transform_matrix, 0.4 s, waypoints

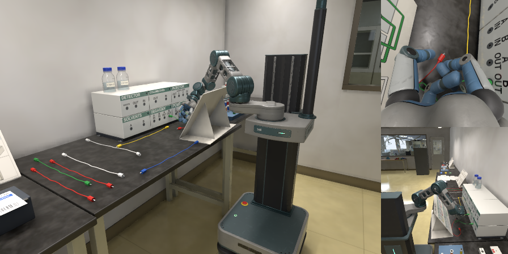R 132 -539 847, 69 -7 -72, -37 -89 -26, 10, tips 0 -41 157, 7 0 150, 0 -12 139, 23 0 98. Base. Camera 1320 355 1250, -79 -55 -29, -57 82 -2
matrix: 0.621 -0.367 0.693 0.132 -0.444 -0.893 -0.075 -0.539 0.646 -0.261 -0.717 0.847; gripper: 0.010; thumb: 0.000 -0.041 0.157; index: 0.007 0.000 0.150; middle: 0.000 -0.012 0.139; ring: 0.023 0.000 0.098
base: 0.000 0.000 0.000

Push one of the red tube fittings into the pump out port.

matrix: 0.630 -0.344 0.697 0.145 -0.424 -0.903 -0.063 -0.544 0.651 -0.256 -0.715 0.818; gripper: 0.016; thumb: 0.000 -0.042 0.158; index: -0.003 0.000 0.143; middle: 0.000 -0.006 0.144
